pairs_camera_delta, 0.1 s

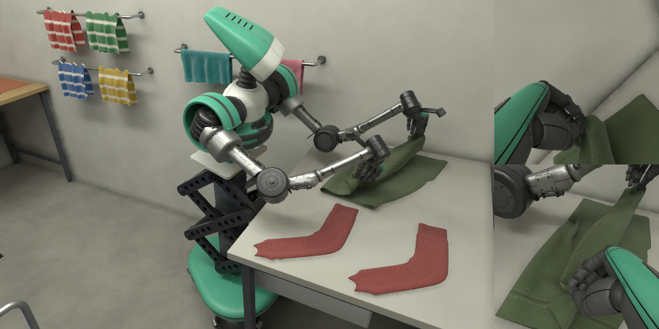R 385 38 1306, -30 69 66, 64 -37 67, 0, tips 15 47 121, 20 58 126, 4 55 125, -13 51 122, -28 54 109. L 676 -119 1470, 15 78 61, -64 55 -54, 0, tips 18 -49 121, 21 -60 126, 4 -50 124, -13 -49 122, -28 -51 110. Base. Camera 976, -4 -87 -50

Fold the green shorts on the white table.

R: position x=+9 y=+8 z=-2 rotation rx=+1.0 ry=-1.2 rz=+2.0 thumb thumb_x=+6 thumb_y=+32 thumb_z=-21 index index_x=+0 index_y=-25 index_z=-11 middle middle_x=+1 middle_y=-11 middle_z=-6 ring ring_x=+0 ring_y=+1 ring_z=+0 little little_x=+0 little_y=+0 little_z=+0 | L: position x=+13 y=+13 z=-1 rotation rx=-1.4 ry=-0.8 rz=+0.5 thumb thumb_x=+4 thumb_y=-32 thumb_z=-21 index index_x=-1 index_y=+28 index_z=-13 middle middle_x=+2 middle_y=+8 middle_z=-5 ring ring_x=+0 ring_y=+0 ring_z=+0 little little_x=+0 little_y=+0 little_z=+0 | base forward=+0 left=+0 turn_left=+0.0
